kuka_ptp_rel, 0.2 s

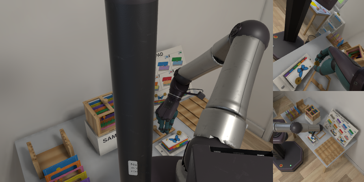R joints 22 60 36 92 -9 65 -135, 441 78 109, 0 0 -100, -84 54 0, 15, tips 15 33 125, 24 63 126, 7 63 125, -10 41 59, -22 41 53. Torso joints 736. Base. Camera -286 121 811, 81 10 -57, 12 -99 -1

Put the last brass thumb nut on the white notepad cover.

PTP_REL {A1 -2.57, A2 1.88, A3 -0.22, A4 -1.89, A5 -4.61, A6 3.19, A7 -5.02}
GRIP(0.5)
